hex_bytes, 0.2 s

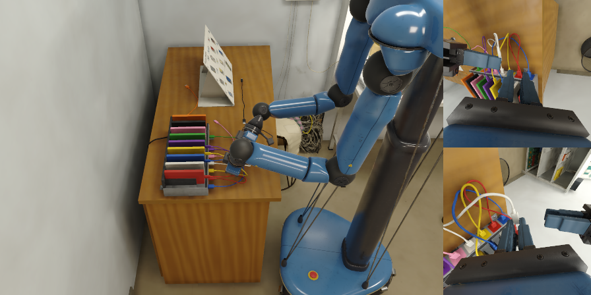R 43 1033 1032, -47 59 -66, 18 -67 -72, 11. L 28 999 956, -10 88 47, -34 41 -84, 17. Base. Camera 1915, -1 68 73, 100 1 0

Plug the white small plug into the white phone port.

7A17BD8067FC7399A6FFF7E778382D8697D782ED13800800800
